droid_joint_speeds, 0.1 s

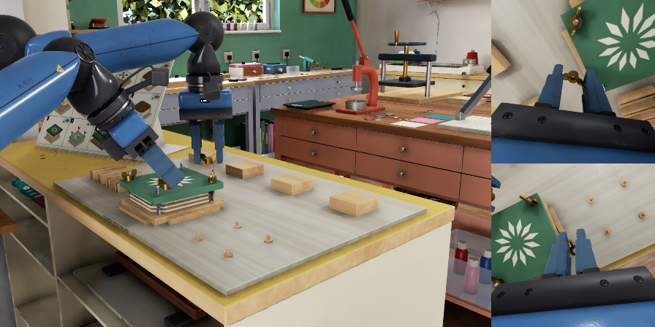R joints -33 -8 116 -28 -83 -133, 459 -93 947, 58 -18 -80, -29 -96 0, 13. L joints -23 35 64 0 -99 75, 593 -1 939, 0 0 -100, -79 62 -1, 30. Torso joints 762. Base. Camera 78 -758 1163, 60 76 -25, 78 -63 -2

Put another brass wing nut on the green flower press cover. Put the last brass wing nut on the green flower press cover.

[-0.06, -0.02, 0.08, 0.31, 0.21, -0.62, 1.00, 0.03, -0.08, 0.16, 0.00, -0.07, 0.71, 1.00, 0.000, 0.000, 0.000, 0.00]
